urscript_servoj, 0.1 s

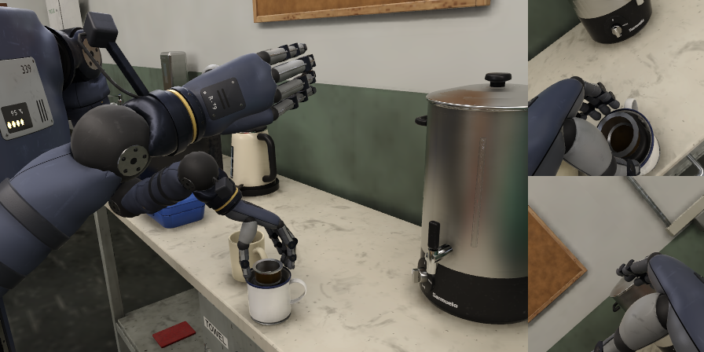R joints 29 41 -23 121 -100 23 -123, 513 -69 482, 2 100 1, 96 -2 29, 96, tips 15 -12 123, 21 106 124, 4 106 125, -13 107 122, -28 104 102. L joints 6 13 -31 118 -13 -89 66, 474 124 104, 11 -20 -97, -86 -51 1, 71, tips 15 -3 125, 21 -90 126, 4 -90 125, -12 -90 122, -28 -92 108. Torso joints 845. Camera 633 -652 531, -19 93 -30, 98 18 -6
servoj([0.4992, 0.7166, -0.3970, 2.1145, -1.7405, 0.4056, -2.1400]) # right
rq_move(0) # right
set_thumb([0.015, -0.012, 0.123]) # right
set_index([0.021, 0.106, 0.124]) # right
set_middle([0.004, 0.106, 0.125]) # right
set_ring([-0.013, 0.107, 0.122]) # right
set_little([-0.028, 0.104, 0.102]) # right
servoj([0.1052, 0.2320, -0.5326, 2.0542, -0.2245, -1.5478, 1.1514]) # left
rq_move(65) # left
set_thumb([0.015, -0.003, 0.125]) # left
set_index([0.021, -0.090, 0.126]) # left
set_middle([0.004, -0.090, 0.125]) # left
set_ring([-0.012, -0.090, 0.122]) # left
set_little([-0.028, -0.092, 0.108]) # left
set_torso([0.845])

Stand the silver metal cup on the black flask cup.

servoj([0.1089, 0.2305, -0.5315, 2.0598, -0.2233, -1.5566, 1.1478]) # left
rq_move(64) # left
set_little([-0.028, -0.092, 0.109]) # left
